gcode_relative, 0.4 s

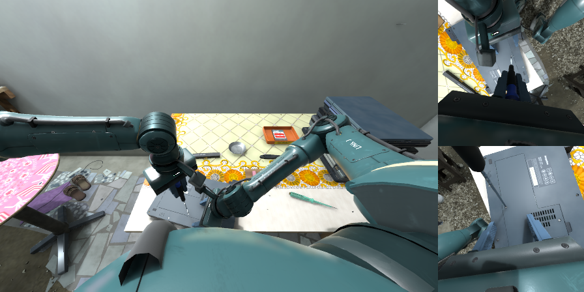R 316 -34 39, 33 47 -82, 82 -57 1, 66. L 339 5 191, 1 0 -100, -36 93 0, 17. Base. Head -20 45. Camera 105 -28 573, 67 -24 -71, -34 -94 0

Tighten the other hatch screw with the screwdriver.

T2 G91 G1 X-2.9 Y1.7 Z0.1 A-0.1 B-0.1 C50.5 S0.0
